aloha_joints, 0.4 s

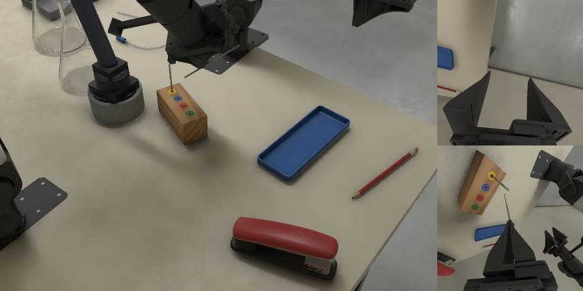R joints 70 -3 113 35 88 46, 152 63 127, 17 56 -81, -46 77 44, 2. L joints -16 6 97 77 92 -17, 304 390 128, 1 3 -100, 0 100 3, 75. Camera 556 -427 555, -43 58 -70, 81 59 0
[-0.287, 0.101, 1.692, 1.335, 1.598, -0.291, 1.00, 1.223, -0.058, 1.971, 0.605, 1.538, 0.804, 0.02]

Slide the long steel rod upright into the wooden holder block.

[-0.287, 0.101, 1.692, 1.335, 1.598, -0.291, 1.00, 1.261, -0.315, 2.246, 0.367, 1.556, 0.459, 0.00]
